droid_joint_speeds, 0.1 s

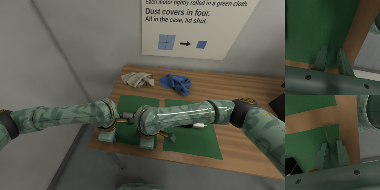R joints 74 15 -95 115 98 -109 51, 329 -8 13, 0 1 -100, -100 9 0, 19. L joints 63 41 -81 127 98 -115 26, 345 143 13, -1 0 -100, -100 9 1, 23. Torso joints 288. Base. Head 3 49. Camera 163 4 521, 66 3 -75, 5 -100 0

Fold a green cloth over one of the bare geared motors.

[0.00, 0.00, 0.01, -0.03, 0.00, 0.01, -0.04, 0.86, -0.02, -0.01, 0.00, -0.04, -0.03, 0.02, -0.04, 0.85, 0.000, 0.000, 0.000, 0.00, 0.00, 0.00]
